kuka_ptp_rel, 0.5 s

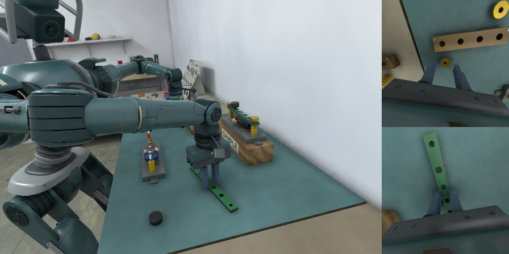R joints 96 22 -108 77 -81 76 -73, 536 -110 15, 0 0 -100, -81 -58 0, 21. L joints 120 82 -127 124 -90 82 43, 344 355 42, 0 0 -100, 3 -100 0, 41. Torso joints 346. Base. Camera 593 -595 384, -18 91 -37, 98 16 -8

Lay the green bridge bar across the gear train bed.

R: PTP_REL {A1 6.15, A2 0.84, A3 0.93, A4 4.75, A5 3.79, A6 3.75, A7 5.37}
R: GRIP(0.0)
L: PTP_REL {A1 -0.08, A2 0.07, A3 -0.07, A4 0.02, A5 -0.12, A6 -0.12, A7 -0.03}
SET_torso({t1 0.8})
